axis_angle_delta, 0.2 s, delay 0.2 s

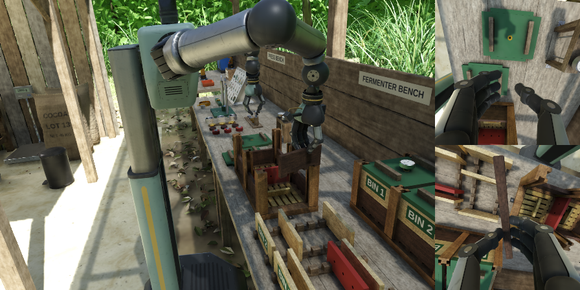R 457 -265 288, -7 4 -100, -44 90 7, 7, tips 0 -14 144, 23 11 147, 0 11 147, -23 11 146. L 405 432 219, 0 1 -100, 99 10 0, 24, tips 0 22 145, 23 -20 147, 0 -20 147, -23 -20 147. Base. Camera 152 -1165 690, 2 93 -38, 99 -6 -8

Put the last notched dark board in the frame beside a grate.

right position: -1.7 4.9 0.4; rotation: -0.06 0.06 -1.00 16.5; gripper: 0.0; thumb: 0.0 2.9 -1.7; index: 0.0 -1.9 -0.9; middle: 0.0 -1.9 -0.9; ring: 0.0 -1.5 -0.7
left position: 0.0 0.0 0.0; gripper: 2.4; thumb: 0.0 0.0 0.0; index: 0.0 -0.1 0.0; middle: 0.0 -0.1 0.0; ring: 0.0 -0.1 0.0
base: 0.0 0.0 0.0
